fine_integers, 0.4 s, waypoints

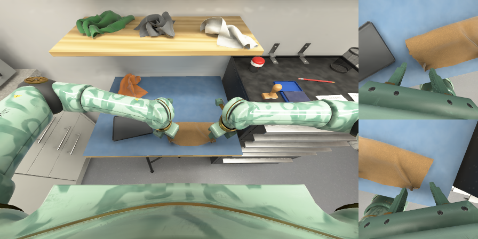R 361 -169 896, 18 1 -98, 48 -87 8, 58. L 362 58 896, 18 -1 -98, -48 -87 -8, 58. Base. Head 0 58. Camera 128 0 1381, 53 0 -85, 0 -100 0
36126,-16925,89616,29909,7865,2793,5751,36199,5841,89566,-29894,7817,-2750,5824,0,0,0,-10,10126

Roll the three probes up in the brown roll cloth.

36377,-16942,89730,29778,8117,2651,6051,36431,5921,89697,-29876,7987,-2553,5824,-7,1,0,-10,10118
